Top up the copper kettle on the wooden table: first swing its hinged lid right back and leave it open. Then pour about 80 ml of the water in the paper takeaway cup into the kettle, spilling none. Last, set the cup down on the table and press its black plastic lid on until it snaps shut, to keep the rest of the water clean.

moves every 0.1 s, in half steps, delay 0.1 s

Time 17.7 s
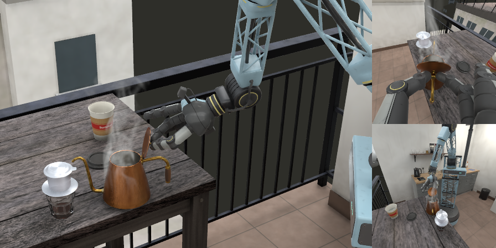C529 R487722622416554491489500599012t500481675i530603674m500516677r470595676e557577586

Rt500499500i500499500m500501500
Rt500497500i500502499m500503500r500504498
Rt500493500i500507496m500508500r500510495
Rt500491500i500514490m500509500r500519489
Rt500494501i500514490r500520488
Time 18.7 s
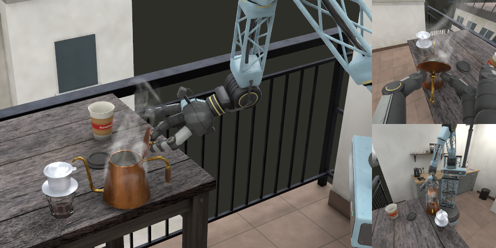C529 R487722622416554491489500599030t500472676i530616665m500525678r470623659e557578586

Ri500505496
Ri500505496r500501499
Ri500505496
R512492502i500505495
R528484504i500504496
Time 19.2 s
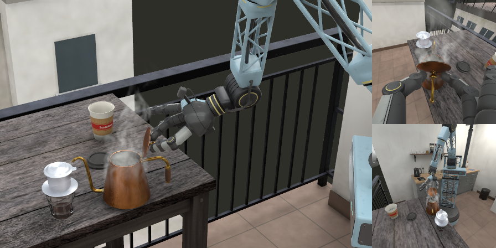C529 R488722622416554491489500599030t500472676i530621660m500525678r470624657e558577586

R539478522498498502500i500504496
R540482544498496502500
R520498571497494504500
R497516594497490508500
R484528605497490510500
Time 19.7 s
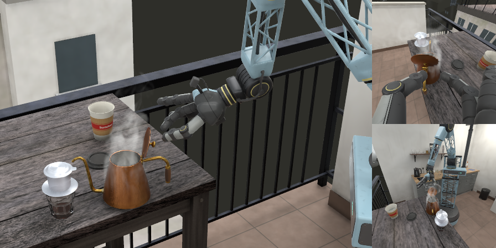C529 R494719636415551487485501599030t500472676i530621661m500525678r470624657e560579597

R481530608497490510500
R479528606499490510500
R476528604499490508500
R470528603497492508500i500505496e478576572
R466528600497492510500e480578570
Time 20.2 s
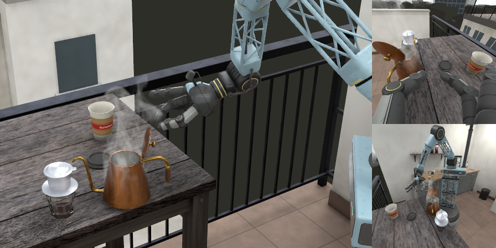C529 R488727664413544477475502597030t500472676i530621660m500525678r470624657e553598619

R462528598499492510500e484582571
R458526599499494510500i500501499e490582569
R452526596499494510500e495584566
R447524592499494510500e496590562
R443526591499492508500
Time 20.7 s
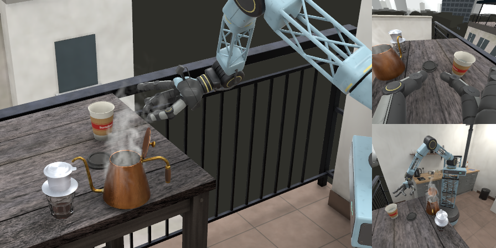C529 R477734689412537469467501594030t500472676i530625657m500525678r470624657e551621637

R443526591499494508500
R446524587499494510500
R449520580499496510500
R457516565499498508500
R467512546499498506500
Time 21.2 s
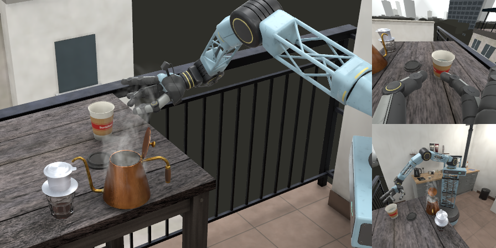C529 R464740711413531461460501591030t500472676i530625657m500525678r470624657e554648652

R480506526
hold
hold
hold
hold
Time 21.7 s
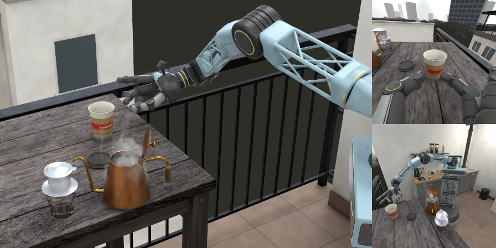C529 R461741714413529461459500591030t500472676i530625657m500525678r470624657e555653654

hold
Rt500499500m500501500
Rt500488504i500493505m500513503r500494505
Rt500465506i500482513m500532505r500483513
Rt500449503i500472518m500551503r500475517
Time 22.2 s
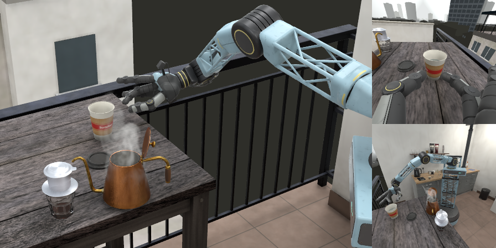C529 R461741714413529461459500591053t500462680i530618662m500538682r470619661e555653654

Rt500449498i500473516m500551498r500474516
Rt500465495m500536495r500480511
Rm500518495
Rt500488495
Rt500492497
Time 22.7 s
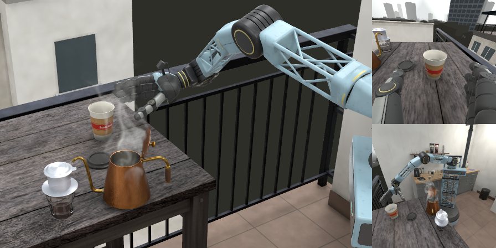C529 R461741714413529461459500591152t500412678i530591678m500590679r470591678e555653654

R496502499t500498498i500497500m500498499r500497500
R486512496t500505499i500493500m500494500r500494500e489518494
R475524491t500509500i500491500m500491500r500491500
R465532487t500510500i500490500m500490500r500490500
R463532489t500510499i500490499m500490499r500490499
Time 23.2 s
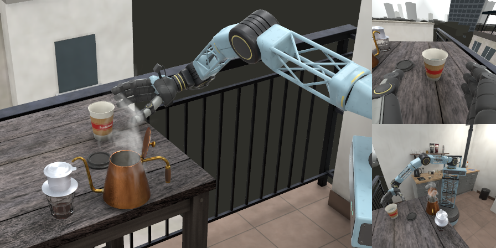C529 R456745713413529461459500591141t500416676i530581679m500581679r470581679e553658653

R463530487t500509499i500489499m500490499r500490499
R462524485t500507499i500489499m500490499r500490499
R462520483t500506500i500490500m500490500r500490500
R462514483t500507500i500494500m500494500r500489500
R464512483t500508500i500494500m500494500r500494500
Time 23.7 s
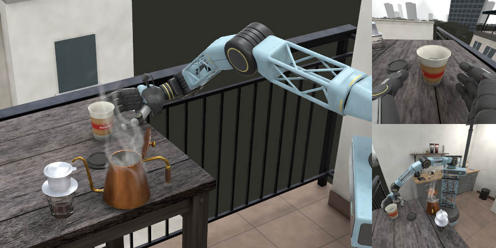C529 R446751709413529461459500591115t500427676i530566678m500566678r470565678e550666651

R464512483t500508500i500495500m500495500r500495500
R468510485t500501500i500498500m500499500r500499500
R476508487t500501501i500496501m500496501r500496501
R487504492t500499500i500499500m500498500r500499500
Rt500504500
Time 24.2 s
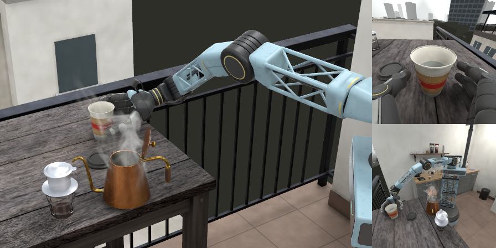C529 R439754706413529461459500591106t500432676i530560678m500561678r470560678e548670649

R500500500t500503500i500499500r500499500
Rt500509500i500496500m500497500r500497500
Rt500503500i500497500r500498500
R498500498t500505500i500495500m500495500r500495500
R496500497t500505500i500493500m500493500r500493500
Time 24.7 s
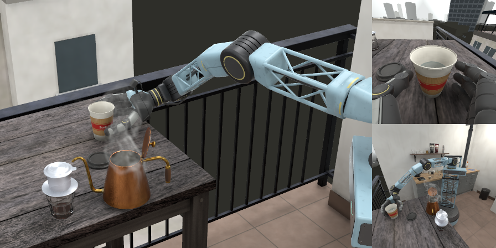C529 R439754706413529461459500591097t500438676i530557678m500557678r470558678e548670649

Rt500509500i500490500m500491500r500491500
R498500500t500510500i500489500m500489500r500489500
Rt500509500i500489500m500488500r500489500
Rt500508500i500488500m500488500r500488500
Rt500509500i500488500m500488500r500488500
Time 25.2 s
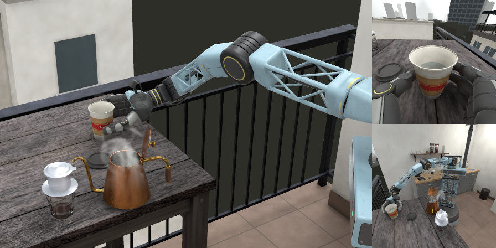C529 R438754706413529461459500591070t500449676i530543678m500542678r470543678e548670649

Rt500510500i500498500m500488500r500488500
Rt500499499i500502500m500501500r500488500
Rt500502500i500498500m500499500r500500499
Rt500505499i500496499m500497499r500500499
Rt500511499i500494499m500495499r500500499
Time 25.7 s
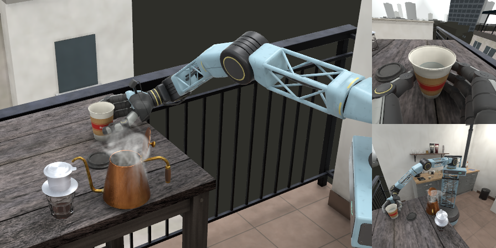C529 R438754706413529461459500591065t500450676i530540678m500538678r470535678e548670649

Rr500497499
Rt500510499i500495499m500495499
Ri500494499r500496499
Rm500494499
hold
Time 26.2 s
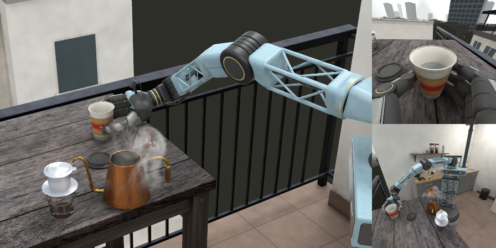C529 R438754706413529461459500591062t500452676i530540678m500538678r470535678e548670649

hold
R500482500
R500462498e491468491
R504436486504496501500
R508426469508488499500
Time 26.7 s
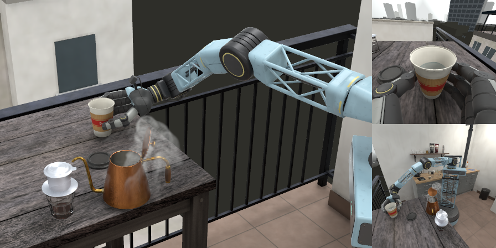C529 R439747705413529461459499591062t500452676i530539678m500537678r470535678e546664647

R515428448512478498500
R522440430515470496500
R523450422517466494500
R521458424519466495500e478446457
R520466428519466495500e476458456
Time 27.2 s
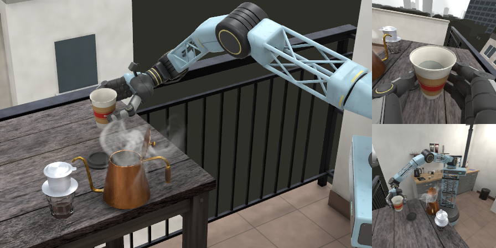C529 R444732688425539446438489578062t500452676i530539678m500537678r470535678e542644639

R517472432519464497500e481466461
R517476436519464497500e481472463
R519480438519464495500
R517482438519466495500
R517484438519466495500
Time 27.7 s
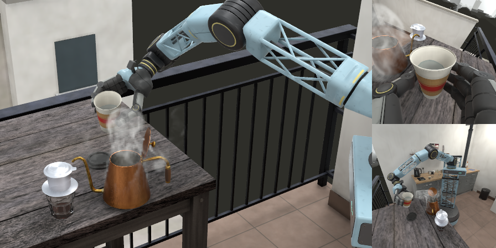C529 R448727670445552434418480553062t500452676i530539678m500537678r470535678e537635628

R517486438519466495500
R517486438519464495500
R517490438519464497500e477480446
R517490438519466497500
R515494435519466495500
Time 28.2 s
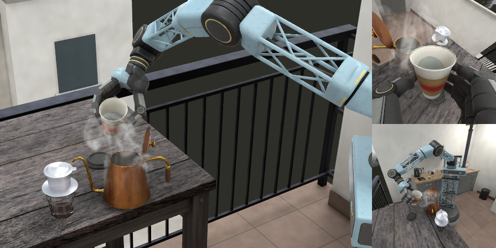C529 R453724654468565431405477523062t500452676i530539678m500537678r470535678e531628614

R515494435519466495500
R516498440517468494500
R513498447515472496500e484484443
R509498461510480497500
R506498475508486497500
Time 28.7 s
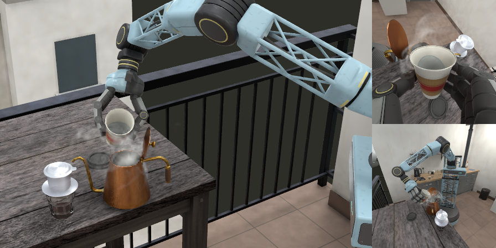C529 R456724639487575435402479495062t500452676i530539678m500537678r470535678e527622600

R506500489
hold
hold
hold
hold
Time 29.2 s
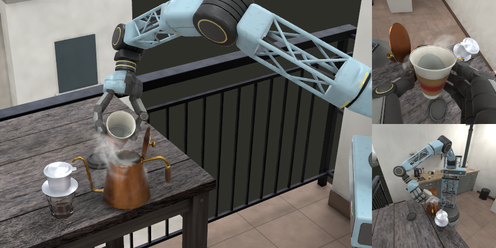C529 R457724638490576436402480492062t500452676i530539678m500537678r470535678e527621598

hold
hold
R500498500
hold
hold
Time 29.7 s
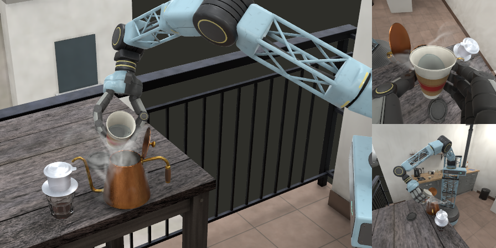C529 R457724638490576436402480492062t500452676i530539678m500537678r470535678e527622598

hold
hold
hold
hold
hold
